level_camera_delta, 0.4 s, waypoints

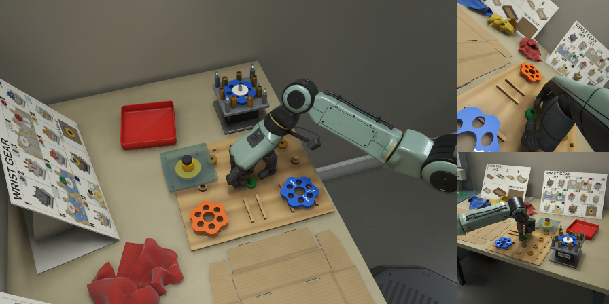R 42 947 682, 0 100 0, -92 0 -39, 19, tips 22 30 129, 23 83 130, 8 52 90, -14 49 80. Base. Camera 1786, -1 77 63, 100 2 0

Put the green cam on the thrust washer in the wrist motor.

R500513500500500500501t500499500i500499500m500500499r500500500 B500500500
